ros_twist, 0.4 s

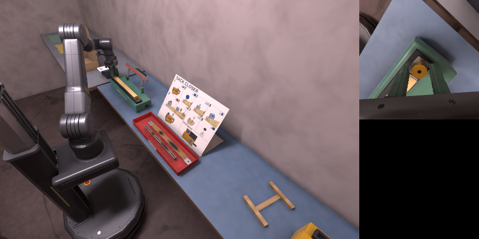R 368 557 118, 0 0 -100, 63 78 0, 34. Base. Camera 142 -732 787, 41 61 -68, 85 -52 4

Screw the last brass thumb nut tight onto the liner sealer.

twist: {linear: {x: 0.000, y: -0.001, z: -0.001}, angular: {x: 0.00, y: 0.02, z: 2.07}}
gripper: {position: 0.034}
cmd_vel: {linear: {x: 0.000, y: 0.000}, angular: {z: 0.000}}
